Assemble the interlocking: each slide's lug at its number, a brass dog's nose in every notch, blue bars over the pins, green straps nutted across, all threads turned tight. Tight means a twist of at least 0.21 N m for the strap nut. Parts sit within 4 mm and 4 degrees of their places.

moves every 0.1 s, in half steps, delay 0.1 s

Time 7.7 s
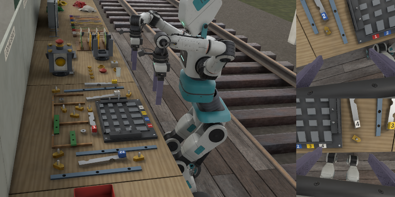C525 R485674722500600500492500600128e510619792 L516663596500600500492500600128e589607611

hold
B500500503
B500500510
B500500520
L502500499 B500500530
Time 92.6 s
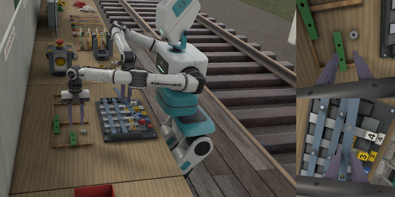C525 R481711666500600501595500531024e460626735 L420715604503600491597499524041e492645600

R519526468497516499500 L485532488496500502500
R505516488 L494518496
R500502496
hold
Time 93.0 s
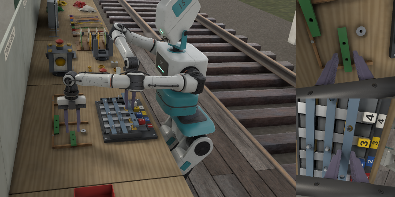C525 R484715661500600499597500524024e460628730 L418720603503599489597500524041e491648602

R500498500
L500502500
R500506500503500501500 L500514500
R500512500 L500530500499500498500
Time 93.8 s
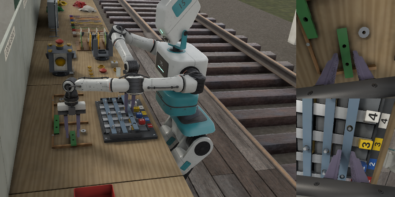C525 R484721661500600500597500524024e459631728 L418729602503599489597499524041e490653603

R501516502 L499506498
R500508500
R500502500
R500500500
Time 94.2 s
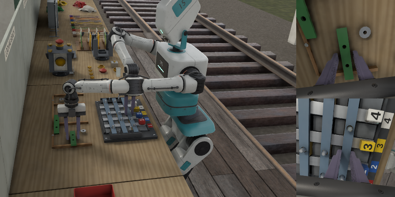C525 R484724661500600500597500524024e459632727 L418730602503599489597500524041e490654603

hold
hold
R500496500
hold
hold
hold
R500500500500500500510 L500498500498500501460
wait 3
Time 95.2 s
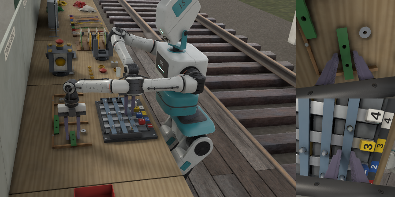C525 R484724661500600500597500524024e459632728 L418730602503599488597500524033e490654603

hold
hold
R500492500 L500494500
R496468502500502500500 L501480502
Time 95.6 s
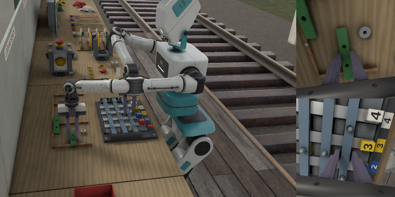C525 R484724661500600500597500524034e459632728 L418730602503599488597500524025e490654603

R483448506497504499507 L503460501501496502500
R456440516495504498500 L506442504503490501500
R428446526492506497500 L513432512502482499500
R405468533487508497500 L523432520502472499500
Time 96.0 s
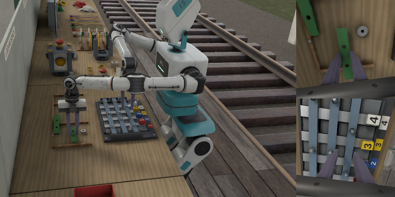C525 R479714663500600498598500522041e459629734 L418722602503599489596501528025e491650601

R391488537487510497500 L535440529503464501500
R387498537488510499500 L546456537505458502500e527454460
R387500537488510499500 L556472543505456502500e527464457
R388500539488510499500 L560486548504456500500e529474460
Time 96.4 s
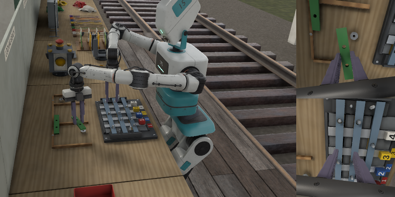C525 R456710670502599489599500515041e457633753 L425710608504600492586501552025e495640594

R387498537487510500500 L558494549503456501500
R388498537487510500500 L558498549504456503500
R388500537487508500500e501522524 L561500550504456503500
R387500537487508502500e499518512 L561500550505456502500
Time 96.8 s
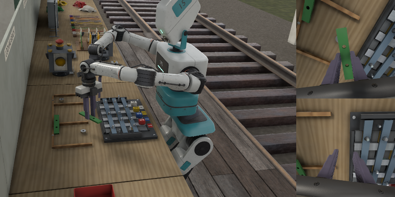C525 R428709680502597477600499507041e458640764 L440708620503600496560501580025e503634584

R385498538487510502500 L558500549503456501500
R387498537487510502500 L558500549503456501500
R388498537487510502500 L558502547504456503500e516478492
R394498534487510502500 L557504545502458504500
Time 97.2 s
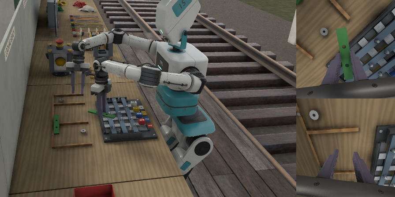C525 R405709687501595469600500501041e457644763 L452708630502600498534501594025e506632582

R405498528490508503500 L549504540501462502500
R426500522493506504500 L535508529501472502500
R454498512495504503500 L522508516503482501500
R479498504 L510504506502492499500
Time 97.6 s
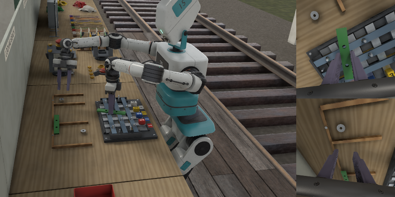C525 R384709695498592461600500495041e454650751 L463710639500600499506501600025e509628581

hold
hold
hold
B500500503
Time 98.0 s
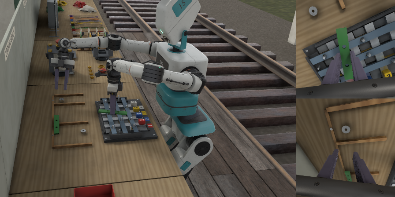C525 R382709695497592460600500494041e454650750 L463710639500600500504500600025e508628581

B500500514
L500498500 B500500531
R500500496 L501498497 B500500547
R502500495 B500500558
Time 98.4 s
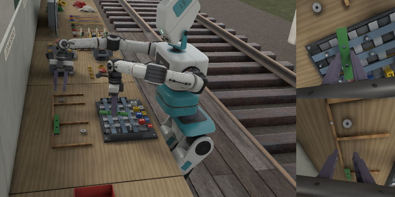C525 R382709684500592460600500501041e449650741 L467710633500600500498500600025e518628577

B500500561
B500500558
B500500548
B500500533
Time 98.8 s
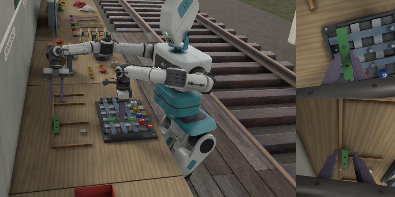C525 R387709651507592461598500519041e442650720 L479710617500600500480500598025e539628571

B500500515
R497500504 L499498503
hold
hold
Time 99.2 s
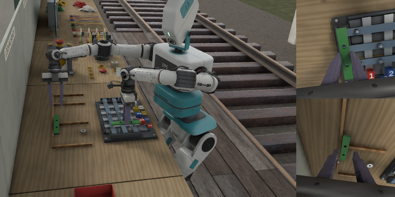C525 R388709644509592461597501523041e441650717 L482710614500600500475500597025e541628571

hold
R500518500 L498516501
R500536500 L497532504
R499544498 L499534503
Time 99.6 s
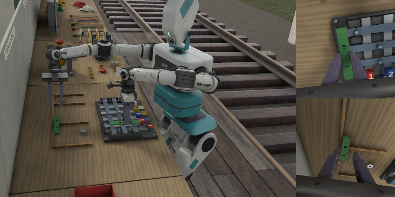C525 R388712644509592461597500523041e441652718 L481713614500600500475500597025e540630571

R500544496502502499500 L500528500
R501546488 L500528500
R503546485500500500500 L500526500
R503532487 L500520500
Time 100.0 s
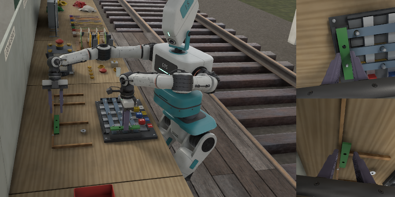C525 R388722643509592462598500522041e441657714 L481720614500600500475500597025e539633570

R501516493 L501512502
R501506497
R500502500 L500502500
L500502500
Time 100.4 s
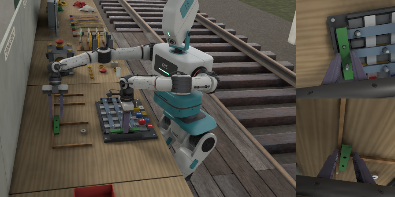C525 R389725641509592461597500522041e442658713 L481722614501600500476500597025e538634570

hold
L500498500500500500500
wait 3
R500500500500500500460 L500500500500500500510
L500500500500500500509
hold
hold
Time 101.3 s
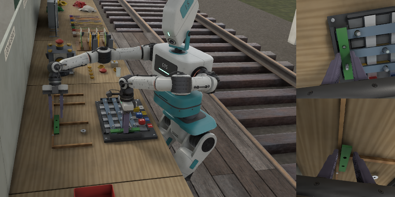C525 R389725641509592461597500522039e442658713 L481722614501600500476500597032e538634570

hold
hold
R500498500
R501478502 L500490500499500503500
R504452503500496500500 L497476499499500503508
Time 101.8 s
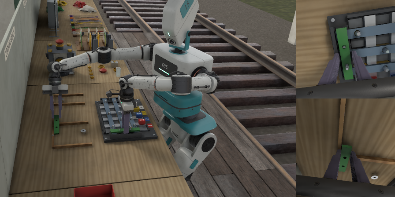C525 R389725641509592462597500522025e442657714 L481722614501600500476500597034e539634570

R517422507497478499500 L488462495500494500500
R533408517495458498500 L475456490500486500500
R557420532494442496500 L459462485500478500500
R580444547494432496500 L446474483500472500500
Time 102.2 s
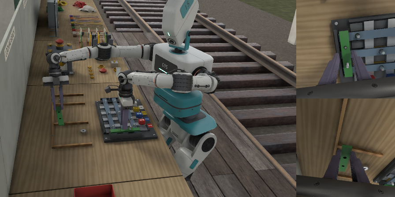C525 R394708644518591463590500543025e441650716 L477713613500600500468500595042e538631572

R594470557493426495500 L438486480500470500500e468498525
R602488563494424492500 L436494476500472500500e465500529
R602496565495424491500 L436498476500472500500
R601498565498426492500 L436500476498470501500
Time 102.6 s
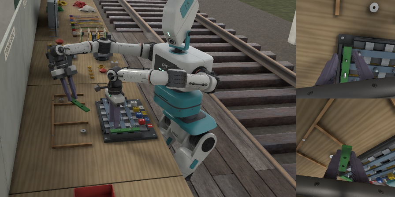C525 R414703657539589476553500585025e439649729 L464710608501600500448500586042e530632578

R600500568498426492500 L437500478498470501500
R600502568499424489500e501506533 L437500478499472503500
R593508565499428489500e499500521 L439502477499472503500
R585514562502432490500e502490517 L441500476498472501500
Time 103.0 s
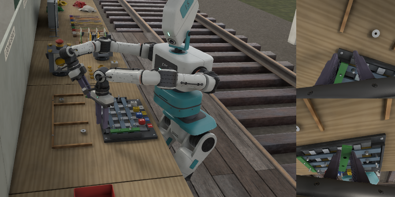C525 R436703672550587501499500600025e439650737 L450710603501600500430500572042e521636586

R565520548503444492500e502494508 L452500482498478501500
R540524531502460495500e499496494 L467500488499486503500
R519520515502478495500e500502496 L483502493501492502500
Re500500496 L492500497
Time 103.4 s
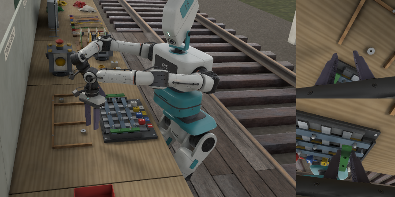C525 R448708681549584521462500592025e439649738 L441711600501600500421500561042e515640594

L497500499498500501500
R502498499500500500500
L500498500
hold
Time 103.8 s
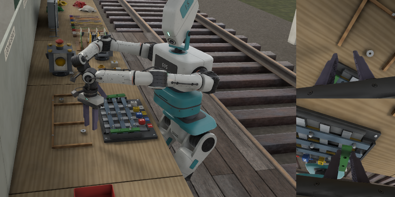C525 R448708681550584521461500592025e439649737 L440711599500600500420500560042e515640594

B500500491
B500500475
R499500503 B500500459
R500500504 L497500504 B500500453
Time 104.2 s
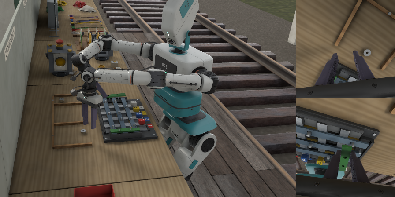C525 R448708686551584519465500594025e443649746 L436710605500600500423500564042e508640597

L499500503 B500500457
B500500472
L501500497
R500498496 L502500495
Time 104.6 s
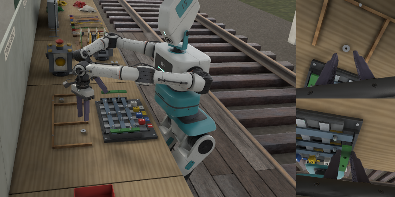C525 R448708699552584513476500597025e449649757 L427710620500600500431501572042e500640603

hold
hold
hold
R504516503 L498558501
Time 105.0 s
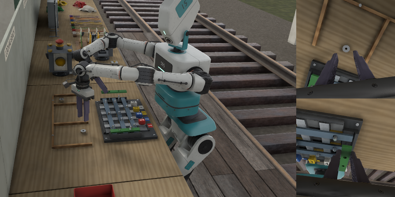C525 R448708698552584513476500597025e448649756 L428710619500600500431500572042e501640602

R505532504 L499612503
R502536504 L499602503
R501530502 L500558500
R502526499 L500528500
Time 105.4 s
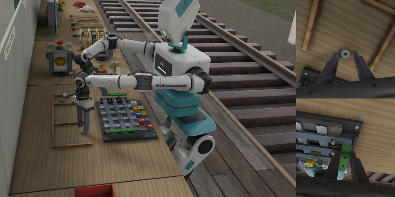C525 R449715699553584513476500597025e448652756 L427729619500600500431500572042e499650601

R500526500 L500516500
R500520500
R500512500
hold
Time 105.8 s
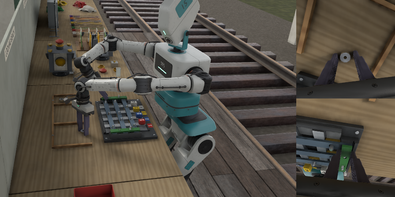C525 R449720699553584513476500597025e448654756 L427732619500600500431500572042e499651601

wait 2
R500500500500500500500
R499500498
R499502498
R500504500
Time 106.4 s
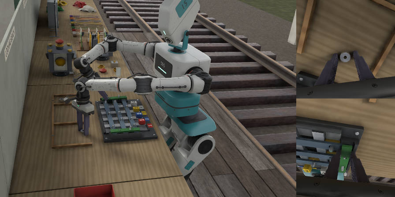C525 R449720699553584513476500597025e448654756 L427732619500600500431500572042e499651601

R500504500
hold
L500502500
hold
R500500500
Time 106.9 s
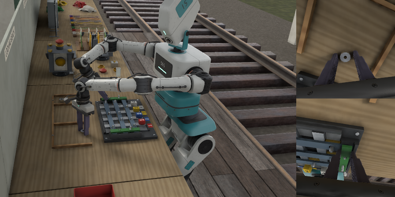C525 R449720699553584513476500597025e448654755 L428732619500600500431500572042e499651601

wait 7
R500498500500500500510 L500500500500500500460
R500500500500500500509 L500500500500500500460
L500500500500500500460
hold
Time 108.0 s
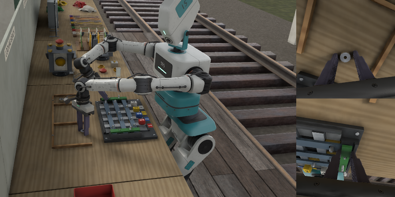C525 R449720699553584513476500597035e448654756 L428732619500600500431500572042e499651601

L500500500500500500468
hold
hold
R498486501
R494464501498500501508
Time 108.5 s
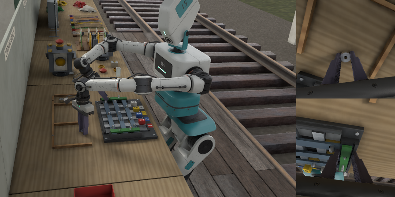C525 R449720699553584513476500597034e448654756 L428732619500600500431500572025e499651601

R467452501497502508500
R428454505496506518500
R401468508497508524500
R383486508496508527500
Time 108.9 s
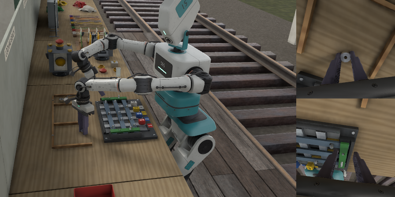C525 R438710699545589510479500598042e448649755 L428732619500600500431500572025e499651601

R374498508494508528500
R372502509495508530500e496486471
R372504509496508531500e495484464
R369506508496508531500
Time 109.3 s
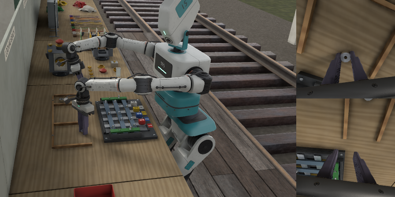C525 R414709701530595504484501599042e448647751 L428732619500600500431500572025e499651601

R377518509498508530500
R386536511499508530500
R413544506499506525500
R450548503499504521500
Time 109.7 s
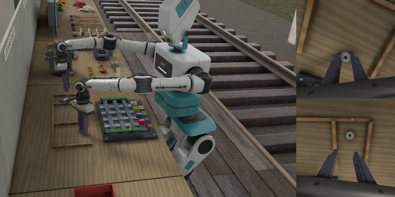C525 R388713703509600500491501600042e447648740 L428732619500600500431500572025e499651601

R478536500500504513500
R491516500
hold
hold
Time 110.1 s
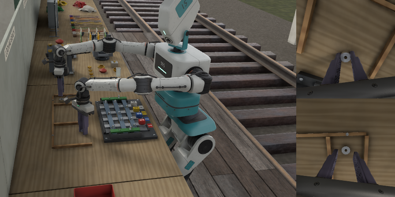C525 R381720704500600500493500600042e447651740 L427732619500600500431500572025e499651601

R500504500
R501524502
R502544504
R501548502
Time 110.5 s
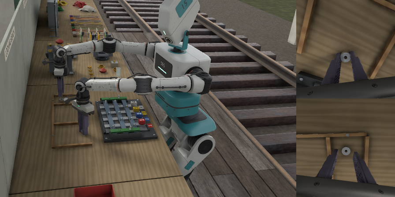C525 R381722703499600500493500600042e446652740 L428732619500600500431500572025e499651601

R500542500
R500528500500498500500
R500516500
hold
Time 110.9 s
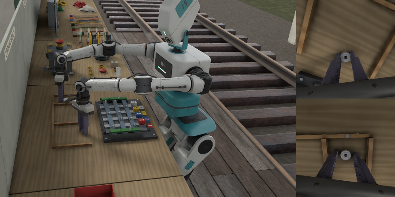C525 R381731704500600500493500600042e446657740 L428732619500600500431500572025e499651601

hold
hold
R500500500500500500460
R500500500500500500460
R500500500500500500460
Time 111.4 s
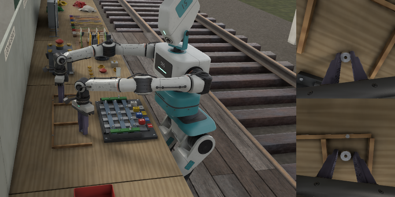C525 R381732704500600500492500600042e446657740 L428732619500600500431500572025e499651601

hold
R500500500500500500475
hold
R500486500 L500490500
R502460499 L500470500
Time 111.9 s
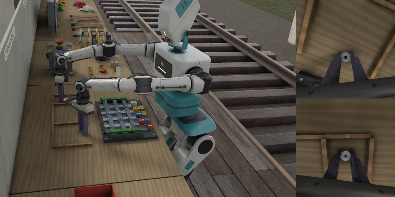C525 R381732704500600500492500600025e446656740 L428732619500600500431500572025e499651601

R512434501500498500500 L506448499500498500500
R528414502500494500500 L515432499500496500500
R552418501499492498500 L526428498500492500500
R578442499499490498500 L544436498500490500500e530448458
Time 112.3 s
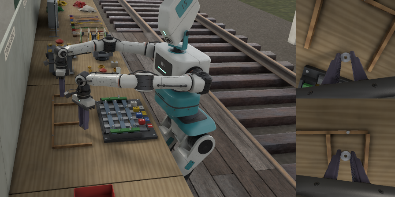C525 R385716704499600500490500599025e447648749 L430719619500600500429500570025e502643597

R597466500499488498500 L559450497500488500500e539448449
R610484500501488497500 L574468496502486499500e550458439
R618496498501488497500 L585484495501486497500e552468440
R623502498501488497500 L591496494501488497500e554474443
